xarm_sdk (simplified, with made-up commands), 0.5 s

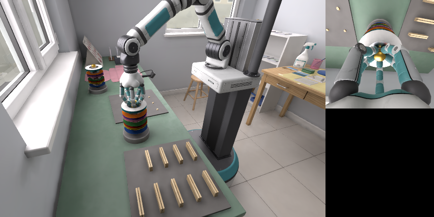R 620 183 210, 0 0 -100, 75 66 0, 23, tips 0 -19 146, 18 -6 146, 13 16 146, -12 16 146, -18 -7 145. Base. Camera 720 864 606, -29 -79 -54, -94 33 2
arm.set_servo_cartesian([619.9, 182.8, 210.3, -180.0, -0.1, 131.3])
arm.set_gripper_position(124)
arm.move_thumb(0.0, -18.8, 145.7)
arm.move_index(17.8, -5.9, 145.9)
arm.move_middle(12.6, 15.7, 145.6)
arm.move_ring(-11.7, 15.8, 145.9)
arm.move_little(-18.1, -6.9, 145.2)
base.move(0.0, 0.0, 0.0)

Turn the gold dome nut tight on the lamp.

arm.set_servo_cartesian([621.3, 183.1, 209.1, -180.1, -0.1, 70.7])
arm.set_gripper_position(45)
arm.move_thumb(0.0, -6.2, 139.0)
arm.move_index(-1.5, 0.7, 134.2)
arm.move_middle(-1.5, 1.7, 134.5)
arm.move_ring(0.4, -0.3, 134.7)
arm.move_little(-1.9, 0.3, 135.0)
base.move(0.0, 0.1, 0.0)
